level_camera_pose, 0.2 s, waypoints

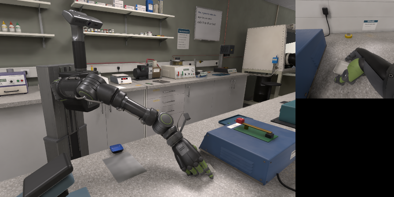R 202 392 530, 65 76 11, 14 3 -99, 45, tips 17 8 114, 17 88 112, 6 50 71, -12 46 64, -26 44 58. Camera 406, 0 26 97, 100 0 0
R551598383565576511514503401045t500500500i500500500m500500500r500500500l500500500

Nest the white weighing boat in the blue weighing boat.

R551598383564576511514502401045t499501499i500502499m500499500r500501500
